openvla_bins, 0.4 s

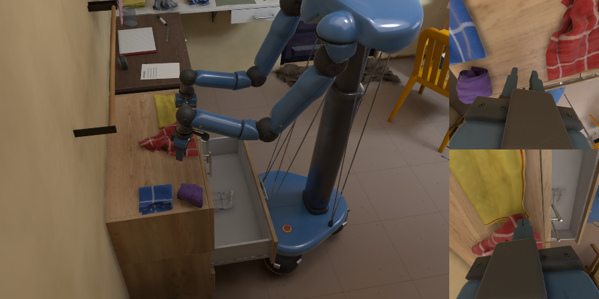R -189 -152 1951, -14 72 68, 97 -2 23, 1. L -179 22 1721, -15 66 73, 28 -68 68, 28. Base. Camera 2124, 1 -71 -71

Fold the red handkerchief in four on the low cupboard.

128 128 128 128 128 128 3 139 127 142 120 173 166 76 128 128 128
